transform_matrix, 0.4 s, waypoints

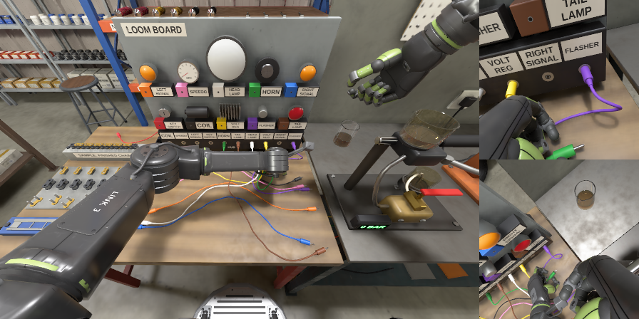R 475 -237 349, 8 81 -58, 45 -55 -71, 11, tips 18 28 106, 17 65 108, 6 44 74, -10 40 66, -21 39 60. L 545 -165 4, 9 -38 -92, -97 -22 0, 11, tips 17 -29 106, 18 -66 108, 6 -44 75, -10 -40 66, -22 -39 60. Base. Head 0 47. Camera 103 -3 530, 68 0 -73, 0 -100 0
right matrix: 0.891 0.446 0.084 0.475 0.199 -0.549 0.812 -0.237 0.408 -0.707 -0.578 0.349; gripper: 0.011; thumb: 0.018 0.028 0.106; index: 0.017 0.065 0.108; middle: 0.006 0.044 0.074; ring: -0.010 0.040 0.066; little: -0.021 0.039 0.060
left matrix: 0.208 -0.974 0.085 0.545 -0.896 -0.224 -0.383 -0.165 0.392 0.003 -0.920 0.004; gripper: 0.011; thumb: 0.017 -0.029 0.106; index: 0.018 -0.066 0.108; middle: 0.006 -0.044 0.075; ring: -0.010 -0.040 0.066; little: -0.022 -0.039 0.060
base: 0.000 0.000 0.000
head: 0.000 0.821

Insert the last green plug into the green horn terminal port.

right matrix: 0.891 0.446 0.084 0.475 0.198 -0.549 0.812 -0.237 0.408 -0.707 -0.578 0.348; index: 0.017 0.065 0.107
left matrix: 0.207 -0.975 0.084 0.545 -0.896 -0.224 -0.384 -0.165 0.393 0.004 -0.919 -0.006; little: -0.021 -0.040 0.060
head: 0.002 0.821
